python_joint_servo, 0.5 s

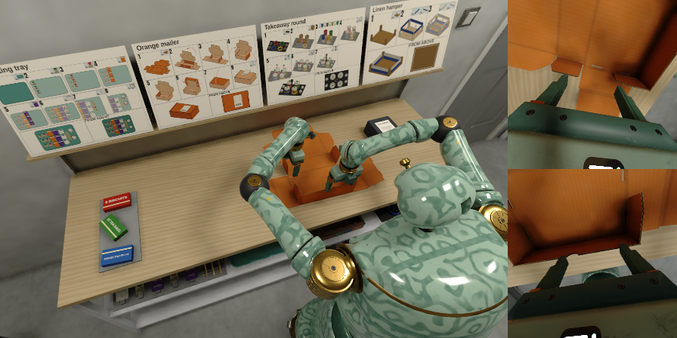R joints 121 16 -108 105 126 -87 110, 462 -26 86, 1 0 -100, 1 -100 0, 95. L joints 107 25 -89 79 128 -112 1, 599 133 110, 0 0 -100, -100 -1 0, 86. Torso joints 199. Base. Camera -43 478 1007, 59 -17 -79, -28 -96 -1
right.servo_j([2.112, 0.275, -1.892, 1.841, 2.204, -1.511, 1.921])
right.gripper.move(0.095)
left.servo_j([1.868, 0.439, -1.560, 1.372, 2.239, -1.955, 0.010])
left.gripper.move(0.086)
torso.move(0.199)
base.move(0.000, 0.000, 0.000)

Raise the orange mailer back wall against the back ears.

right.servo_j([2.084, 0.271, -1.902, 1.826, 2.176, -1.497, 1.910])
left.servo_j([1.765, 0.275, -1.512, 0.984, 2.108, -1.903, -0.242])
torso.move(0.198)
base.move(0.000, 0.000, 0.001)
